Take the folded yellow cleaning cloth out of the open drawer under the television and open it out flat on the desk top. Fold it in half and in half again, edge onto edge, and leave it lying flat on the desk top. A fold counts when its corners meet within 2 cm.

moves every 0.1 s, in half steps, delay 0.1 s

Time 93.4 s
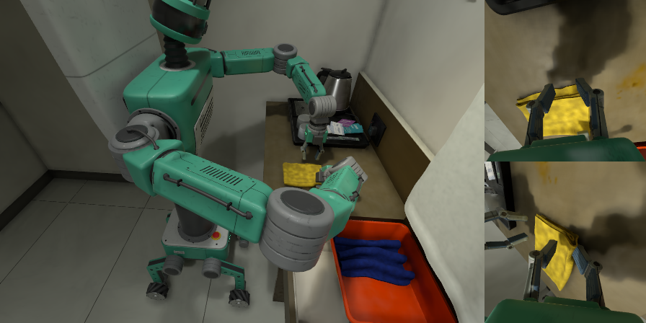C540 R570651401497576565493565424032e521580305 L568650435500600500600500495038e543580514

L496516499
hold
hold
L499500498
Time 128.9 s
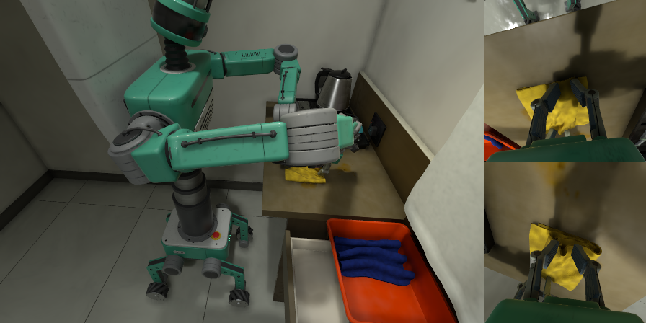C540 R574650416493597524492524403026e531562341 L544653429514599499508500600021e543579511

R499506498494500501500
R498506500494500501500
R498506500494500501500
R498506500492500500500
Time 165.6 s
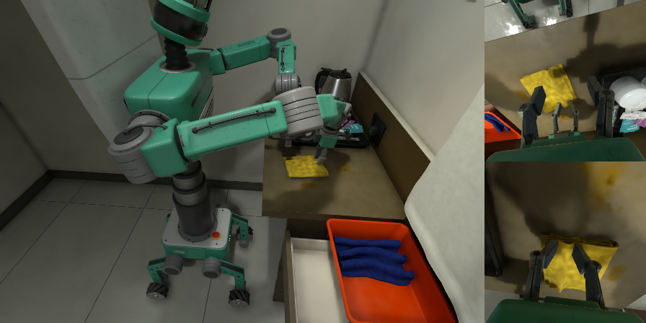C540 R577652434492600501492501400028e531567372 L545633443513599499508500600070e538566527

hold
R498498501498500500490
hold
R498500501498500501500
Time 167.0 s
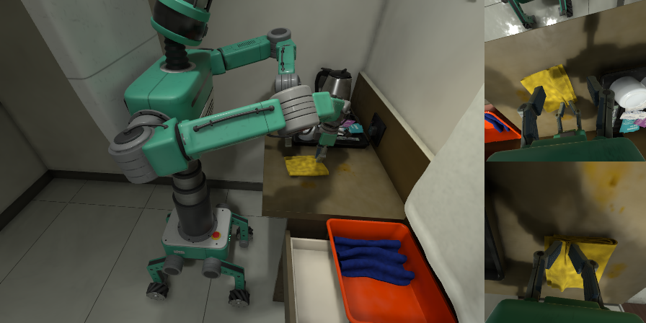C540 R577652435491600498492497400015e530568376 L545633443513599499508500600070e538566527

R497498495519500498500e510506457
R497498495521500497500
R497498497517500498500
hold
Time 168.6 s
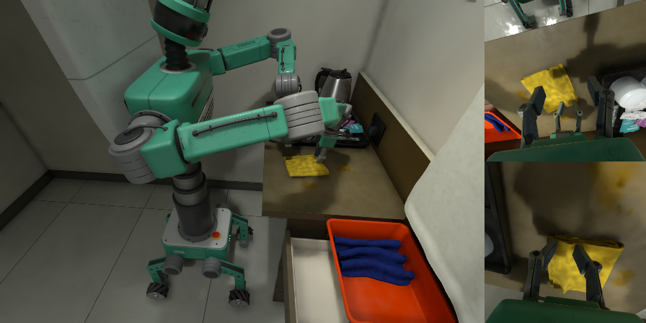C540 R577652437493599510492509401030e531567368 L545633443513599499508500600070e538566527

hold
R499496498
R498492500498500501500
R498486500
R496482499498500500507
R497478497498500500500
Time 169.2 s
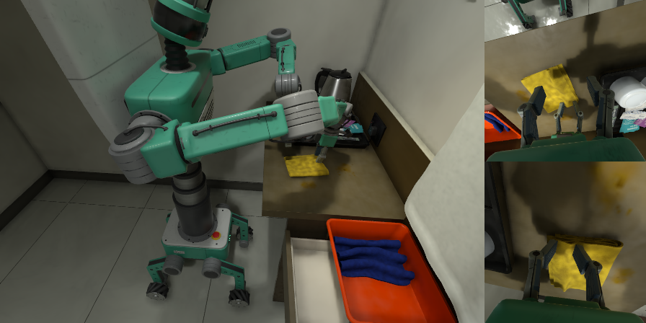C540 R577651437492599509492508401030e531567369 L545634443513599499508500600070e538566527

R496478499496500501521
R495478503494500501500
R495478505494500501515
R493478504494500501500
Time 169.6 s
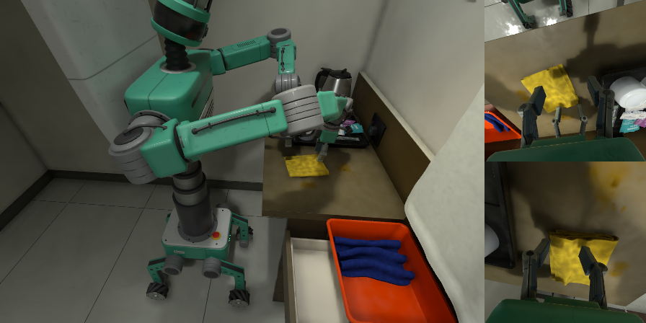C540 R576647437492599506492505400051e530565371 L545634443513599499508500600070e538566527

R493480504494500501507
R493484504
R495488503496500499500
hold
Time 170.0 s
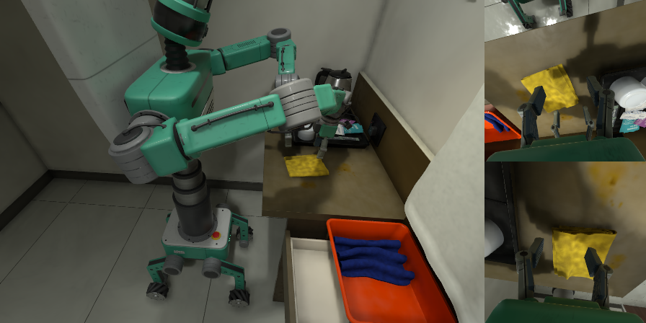C540 R575644438491600502492501400070e529563374 L545633443513599499508500600070e538566527

hold
hold
R497488497500500500504 L497492497500500500504
R497476495500500500516 L494486499500500498516
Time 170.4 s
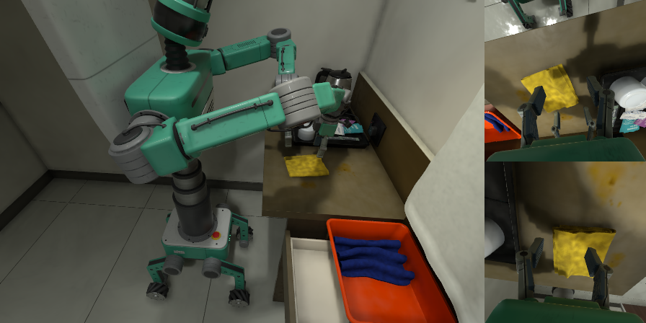C540 R575643438491600500492500400070e529563375 L545633443513599499508500600070e538566527

R498458489 L493474504
R498446481502500500530 L490464508500500498530
R500436473 L489458514
R500436467500500500533 L488456518502500500533e489486522
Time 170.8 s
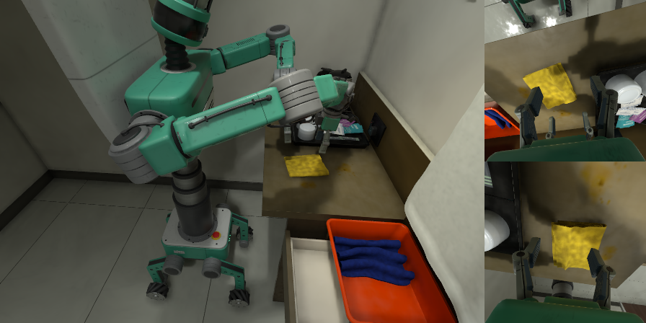C540 R576634436491600501492500400090e528558372 L543628444514599499508500600089e537563528

R501436459 L488454526
R502442455500500500506e499478463 L489456530500500500505
R503456460 L490464526
R501472469 L494476517
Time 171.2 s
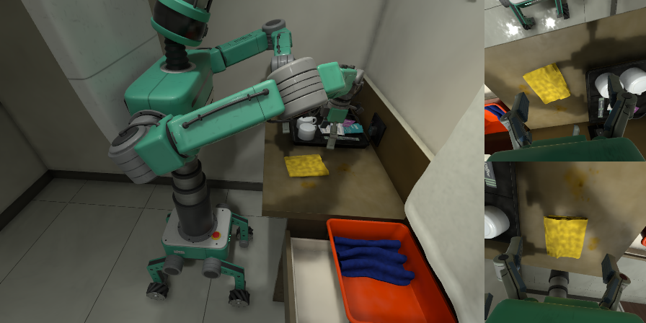C540 R576622428492600501492500400116e527550365 L541619450514599499508500600116e533559534

R500484484 L496488509
hold
L498496500
hold
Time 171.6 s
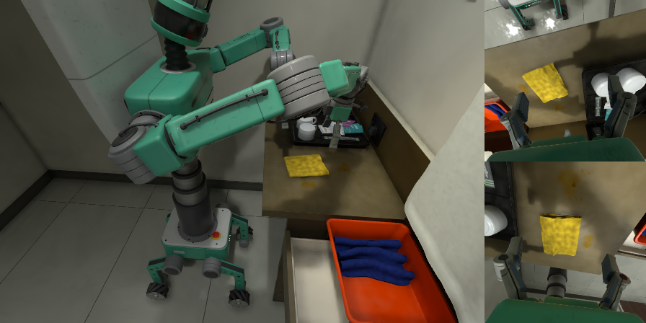C540 R577620425491600501492500400116e527548361 L541617452514599499508500600116e532558537

hold
hold
hold
hold
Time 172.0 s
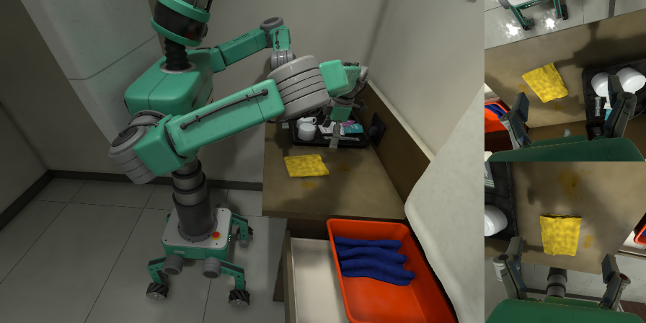C540 R577620425491600501492500400116e527548362 L541617452514599499508500600116e532558537

hold
hold
hold
hold
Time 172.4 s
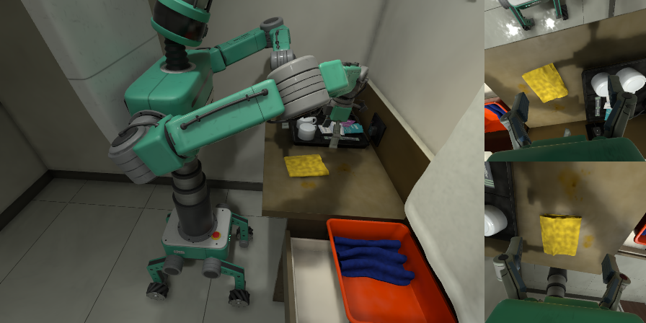C540 R577620425491600501492500400116e527548362 L541617452514599499508500600116e532558537

done
